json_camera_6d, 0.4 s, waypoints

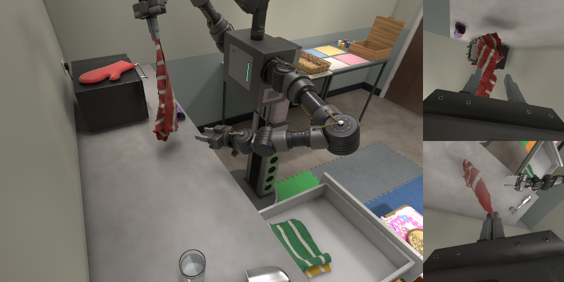R -210 -390 937, 17 94 29, 92 -4 -40, 2. L -37 -31 1039, -77 -16 62, -60 50 -63, 50. Camera 1739, 0 -78 -63
{"right": {"position": [-0.210, -0.390, 0.937], "rotation": [0.364, -0.329, 0.871, 0.916, -0.042, -0.398], "gripper": 0.002}, "left": {"position": [-0.037, -0.031, 1.039], "rotation": [0.208, 0.853, 0.479, -0.600, 0.498, -0.626], "gripper": 0.050}}

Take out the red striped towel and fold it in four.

{"right": {"position": [-0.208, -0.390, 0.936], "rotation": [0.113, -0.304, 0.946, 0.979, -0.129, -0.159], "gripper": 0.000}, "left": {"position": [-0.037, -0.031, 1.039], "rotation": [0.208, 0.853, 0.479, -0.600, 0.498, -0.626], "gripper": 0.050}}
